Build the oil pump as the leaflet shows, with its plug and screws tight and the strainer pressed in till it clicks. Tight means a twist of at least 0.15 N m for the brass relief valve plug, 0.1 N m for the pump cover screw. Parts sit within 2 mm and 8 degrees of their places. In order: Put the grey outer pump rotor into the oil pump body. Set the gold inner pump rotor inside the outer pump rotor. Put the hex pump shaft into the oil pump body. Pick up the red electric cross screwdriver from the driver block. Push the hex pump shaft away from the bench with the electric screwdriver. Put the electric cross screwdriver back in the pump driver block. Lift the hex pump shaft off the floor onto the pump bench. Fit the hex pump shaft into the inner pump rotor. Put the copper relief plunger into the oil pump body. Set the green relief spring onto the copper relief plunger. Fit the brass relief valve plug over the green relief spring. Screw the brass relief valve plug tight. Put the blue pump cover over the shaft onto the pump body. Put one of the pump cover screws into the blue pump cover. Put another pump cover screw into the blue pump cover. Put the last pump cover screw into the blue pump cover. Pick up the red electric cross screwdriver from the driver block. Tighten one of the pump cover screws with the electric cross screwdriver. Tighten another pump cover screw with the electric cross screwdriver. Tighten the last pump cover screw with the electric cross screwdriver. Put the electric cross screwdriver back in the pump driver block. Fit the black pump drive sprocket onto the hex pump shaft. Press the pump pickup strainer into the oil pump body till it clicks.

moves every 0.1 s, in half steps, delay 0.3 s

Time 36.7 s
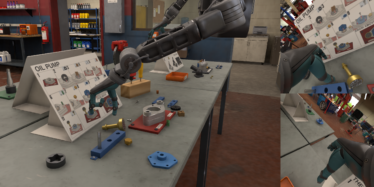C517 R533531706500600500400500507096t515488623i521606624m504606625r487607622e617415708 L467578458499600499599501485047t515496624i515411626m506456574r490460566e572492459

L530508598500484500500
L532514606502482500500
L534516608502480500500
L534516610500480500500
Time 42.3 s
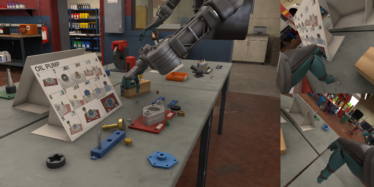C517 R516531665500600500400500509096t515488623i521606624m504606625r487607622e600415668 L488586545500600500582500557047t515496624i515411625m506456574r490460566e523531472

hold
hold
hold
hold
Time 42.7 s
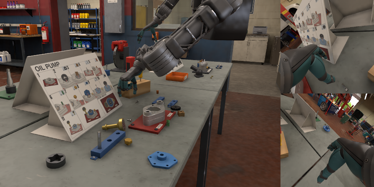C517 R514531661500600500400500509096t515488623i521606624m504606625r487607622e597415661 L486586542500600500582500557047t515496624i515411625m506456574r490460566e520531466

hold
L500480498
L496462490
L484466460500498500500
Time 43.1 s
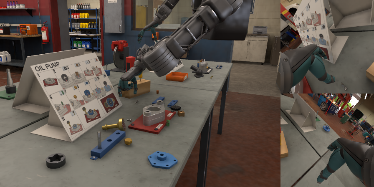C517 R514531661500600500400500509096t515488623i521606624m504606625r487607622e597415662 L486586542500600500582500557047t515496624i515411625m506456574r490460566e520531466

L474486426500494500500
L466502400500492500500e518472420
L462508392500492500500e522466416
L458510388500494500500e528464416
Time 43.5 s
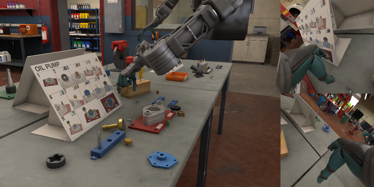C517 R514531661500600500400500509096t515488623i521606624m504606625r487607622e597415662 L484580537500600500582500558047t515496624i515411625m506456574r490460566e520529463

L458510388500494500500e534466422
L462510386500492500500e536466428
L460510388500492500500e534464436
L460510388500492500500e534464442
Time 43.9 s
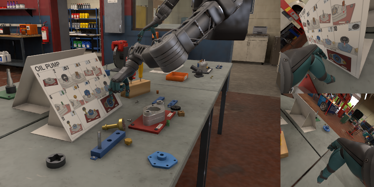C517 R514531661500600500400500509096t515488623i521606624m504606625r487607622e597415662 L476582515500600500579500562047t515496624i515411625m506456574r490460566e524523447

L460510388500492500500e534464448
L460510386500492500500
L460510388500494500500
L460510388500494500500
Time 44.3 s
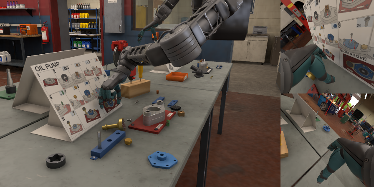C517 R514531661500600500400500509096t515488623i521606624m504606625r487607622e597415662 L468584493500600500575500566047t515496624i515411625m506456574r490460566e531516433

L460510388500492502500
L460510386500492502500
L460510386498492500500e514474480
L460508388498492500500
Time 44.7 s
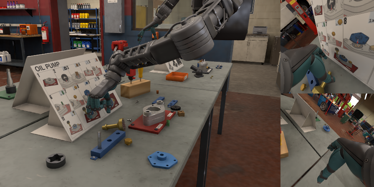C517 R514531661500600500400500509096t515488623i521606624m504606625r487607622e597415662 L460586470501600500572499570047t515496624i515411625m506456574r490460566e538510425

L458508390500492500500
L460510388500492502500
L462510390500494502500
L464508398500494502500
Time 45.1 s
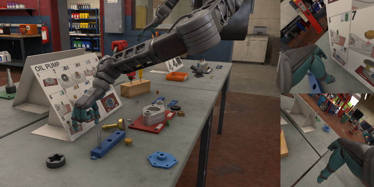C517 R514531661500600500400500509096t515488623i521606624m504606625r487607622e597415662 L452588448500600500568500574047t515496624i515411625m506456574r490460566e541505421

L470508414500494500500
L480514444
L490520474
L498516492
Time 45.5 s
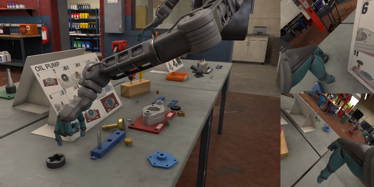C517 R514531661500600500400500509096t515488623i521606624m504606625r487607622e597415662 L444590426500600500564500577047t515496624i515411625m506456574r490460566e541505420

hold
hold
hold
hold
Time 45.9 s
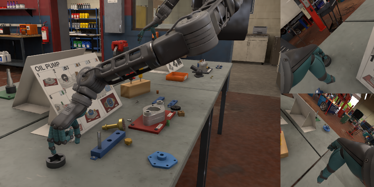C517 R514531661500600500400500509096t515488623i521606624m504606625r487607622e597415662 L442593421500600500564500577047t515496624i515411625m506456574r490460566e540506422

L502502502
L502502504
hold
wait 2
L500470490
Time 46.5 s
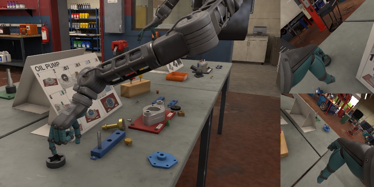C517 R514531661500600500400500509096t515488623i521606624m504606625r487607622e597415662 L443593421500600500564500577047t515496624i515411625m506456574r490460566e540506422

L498444478
L496448460500498500500
L496476456e504482492
L500496468
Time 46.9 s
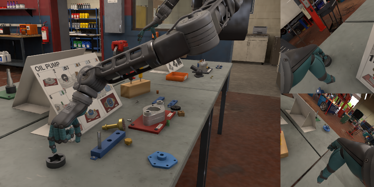C517 R514531661500600500400500509096t515488623i521606624m504606625r487607622e597415662 L443590420500600500564500577047t515496624i515411625m506456574r490460566e540506421

L500500486
hold
hold
hold
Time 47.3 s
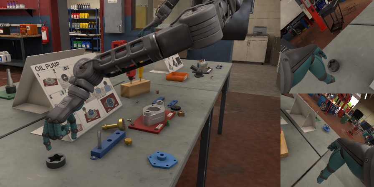C517 R514531661500600500400500509096t515488623i521606624m504606625r487607622e597415662 L442585413500600500563500578047t515496624i515411625m506456574r490460566e542502419

L492508494
L484518488
L478530486
L480536486
L488538490
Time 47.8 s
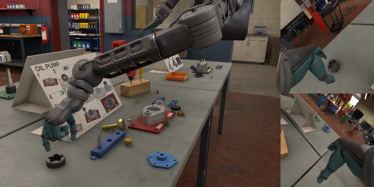C517 R514531661500600500400500509096t515488623i521606624m504606625r487607622e597415662 L441586412500600500563500578047t515496624i515411625m506456574r490460566e542502419

L494534496498500502500
L500526498
L500520500
L502510498500500500500
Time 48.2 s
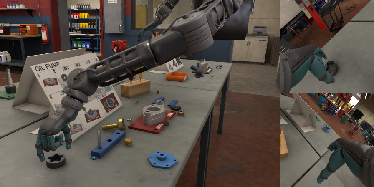C517 R514531661500600500400500509096t515488623i521606624m504606625r487607622e597415662 L438593410500600500563500578047t515496624i515411625m506456574r490460566e537506423

L500504500
hold
Lt500495500i500505500
hold
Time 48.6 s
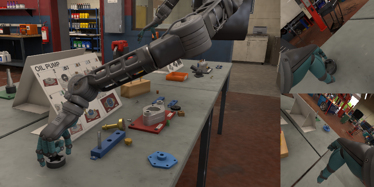C517 R514531661500600500400500509096t515488623i521606624m504606625r487607622e597415662 L438597410500600500563500578047t515496624i515411625m506456574r490460566e536508425

Li500505500
Lt500496500i500505500
Lt500496500i500505500
Lt500496500i500505500
Lt500496500i500499500
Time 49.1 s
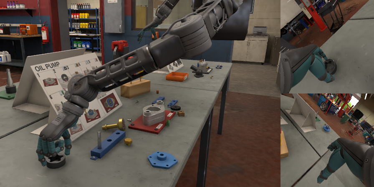C517 R514531661500600500400500509096t515488623i521606624m504606625r487607622e597415662 L438597410500600500563500578041t515492624i515416625m506456574r490460566e536508425

hold
Li500505500
Lt501491499i501513499m500500497r500500498
Lt501484498i502519498r500500497
Lt501483498m500500497
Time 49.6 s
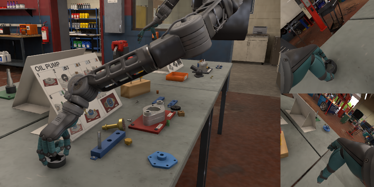C517 R514531661500600500400500509096t515488623i521606624m504606625r487607622e597415662 L438597410500600500563500578035t515487624i515418625m506456574r490460566e536508425

Lt500481497i501518497m500500497r500500497
Li501518497m500500497r500500497
Lm500500497
Lt501482497m500500497r500499497
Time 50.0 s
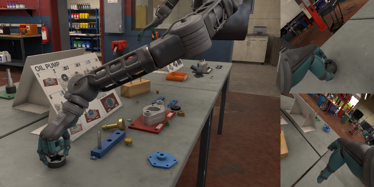C517 R514531661500600500400500509096t515488623i521606624m504606625r487607622e597415662 L438597410500600500563500578033t515486624i516421626m506456571r490460563e536508425

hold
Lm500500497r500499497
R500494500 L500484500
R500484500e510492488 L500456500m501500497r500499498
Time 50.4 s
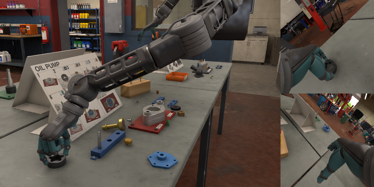C517 R514531661500600500400500509096t515488623i521606624m504606625r487607622e597415662 L438597410500600500563500578032t515486624i515421625m506456567r490459559e536508425

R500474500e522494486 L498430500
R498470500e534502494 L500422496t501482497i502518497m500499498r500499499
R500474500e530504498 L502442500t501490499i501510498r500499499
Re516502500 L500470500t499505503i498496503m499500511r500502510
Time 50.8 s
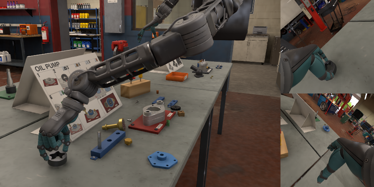C517 R514529661500600500400500509096t515488623i521606624m504606625r487607622e598414661 L438591410499600500563501578017t515477623i516432624m506456564r490458557e537507424

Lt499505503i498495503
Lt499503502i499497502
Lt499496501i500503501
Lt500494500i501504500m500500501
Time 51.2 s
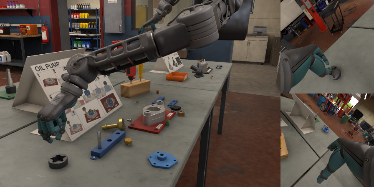C517 R514525661500600500400500509096t515488623i521606624m504606625r487607622e603415660 L438582410500600500563501578006t516469623i516439624m506457568r490459561e540502420

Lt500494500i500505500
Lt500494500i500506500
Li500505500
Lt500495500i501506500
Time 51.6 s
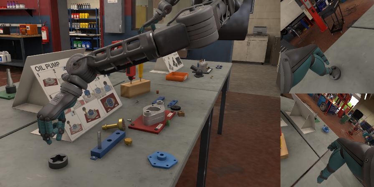C517 R514525661500600500400500509096t515488623i521606624m504606625r487607622e603415660 L438582410500600500563500578005t515468625i516439626m506456574r490460566e540502420

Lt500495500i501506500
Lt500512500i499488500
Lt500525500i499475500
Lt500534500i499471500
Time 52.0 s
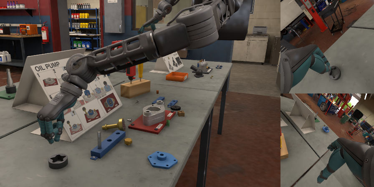C517 R514525661500600500400500509096t515488623i521606624m504606625r487607622e603415660 L438582410500600500563500578000t515462625i516445626m506456574r490460566e540502420

Lt500525499i499474499
hold
hold
hold
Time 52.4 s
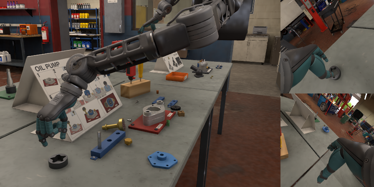C517 R514525661500600500400500509096t515488623i521606624m504606625r487607622e603415660 L438582410500600500563500578033t515487625i515421626m506456574r490460566e540502420

hold
L502506500
L504516498
L506532496
L508546494
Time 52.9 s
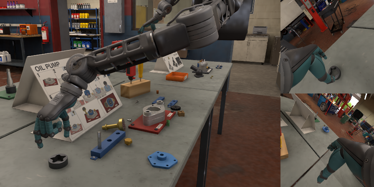C517 R514525661500600500400500509096t515488623i521606624m504606625r487607622e603415660 L438582410500600500563500578047t515496624i515411625m506456574r490460566e540502420

L510552496
L508548496
L504538498
L500530500
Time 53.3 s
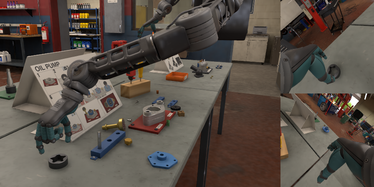C517 R514525661500600500400500509096t515488623i521606624m504606625r487607622e603415660 L439587409500600500563500578047t515496624i515411625m506456574r490460566e539504421

L500522500
L500516500
L500510500
hold
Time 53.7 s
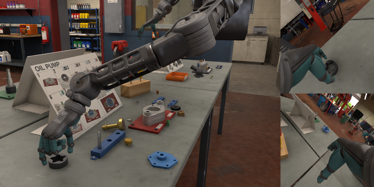C517 R514525661500600500400500509096t515488623i521606624m504606625r487607622e603415660 L440595409500600500563500578047t515496624i515411625m506456574r490460566e539507423

hold
hold
Lt500493500i500505500
hold
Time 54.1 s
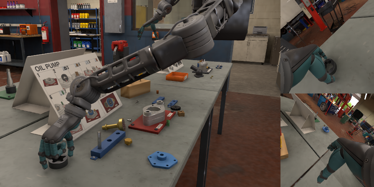C517 R514525661500600500400500509096t515488623i521606624m504606625r487607622e603415660 L440598409500600500563500578047t515496624i515411625m506456574r490460566e538509424

Lt500493500
Lt500495500i500505500
Li500505500
Lt500501500i500505500
Li500505500
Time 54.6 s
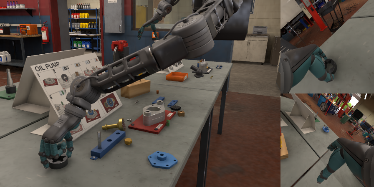C517 R514525661500600500400500509096t515488623i521606624m504606625r487607622e603415660 L440598409500600500563500578038t515489624i515415625m506456574r490460566e538509424

Lt501495500i501505500m500500499r500500499
Lt500487499i501511499m500500497r500500497
Lt501481498i502516497
Lm500500497r500500497
L500500500t502481498i502518497m500500497r500500497
Lm500500497
